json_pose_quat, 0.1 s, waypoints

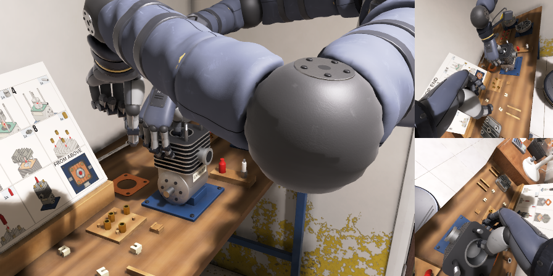R 476 12 953, -5 -31 -95, 19 93 -32, 24, tips 15 27 124, 21 67 126, 4 67 125, -13 65 122, -27 63 109. L 460 244 1094, 0 -1 -100, -52 86 0, 25, tips 15 -19 125, 15 -74 126, 6 -43 74, -10 -40 66, -22 -39 60. Base. Camera 176 841 1380, 24 -88 -42, -97 -25 -1
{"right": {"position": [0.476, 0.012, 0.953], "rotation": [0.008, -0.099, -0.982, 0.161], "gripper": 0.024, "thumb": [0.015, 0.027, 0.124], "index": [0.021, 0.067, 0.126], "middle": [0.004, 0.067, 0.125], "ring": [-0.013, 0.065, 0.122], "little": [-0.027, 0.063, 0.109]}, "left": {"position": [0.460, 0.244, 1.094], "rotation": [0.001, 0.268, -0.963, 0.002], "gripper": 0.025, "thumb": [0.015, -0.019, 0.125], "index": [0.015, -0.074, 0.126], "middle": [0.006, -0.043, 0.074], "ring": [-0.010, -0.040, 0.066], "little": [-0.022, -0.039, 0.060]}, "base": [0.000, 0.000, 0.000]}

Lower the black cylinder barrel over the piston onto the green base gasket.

{"right": {"position": [0.474, 0.011, 0.954], "rotation": [0.008, -0.099, -0.981, 0.168], "gripper": 0.009, "thumb": [0.015, 0.060, 0.110], "index": [0.020, 0.045, 0.118], "middle": [0.004, 0.056, 0.122], "ring": [-0.013, 0.059, 0.120], "little": [-0.027, 0.064, 0.109]}, "left": {"position": [0.458, 0.243, 1.094], "thumb": [0.015, -0.018, 0.125], "ring": [-0.010, -0.040, 0.065], "little": [-0.021, -0.039, 0.060]}, "base": [0.001, 0.000, 0.000]}
